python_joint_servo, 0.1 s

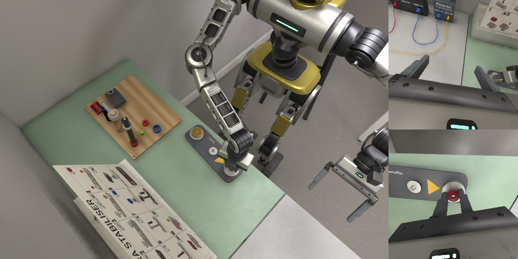R joints 73 -7 -101 61 -100 75 -118, 438 89 39, 0 0 -100, -16 99 0, 26. L joints -22 68 30 128 -119 66 21, 428 383 246, 69 -6 -72, -10 -99 -2, 110. Torso joints 472. Base. Camera 824 224 1004, -38 -31 -87, -64 77 1
right.servo_j([1.279, -0.125, -1.761, 1.060, -1.754, 1.303, -2.061])
right.gripper.move(0.026)
left.servo_j([-0.377, 1.191, 0.516, 2.235, -2.071, 1.156, 0.372])
left.gripper.move(0.110)
torso.move(0.472)
base.move(0.000, 0.000, 0.000)

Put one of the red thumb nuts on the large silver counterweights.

right.servo_j([1.266, -0.126, -1.742, 1.054, -1.773, 1.312, -1.586])
right.gripper.move(0.018)
left.servo_j([-0.377, 1.192, 0.515, 2.234, -2.070, 1.155, 0.373])
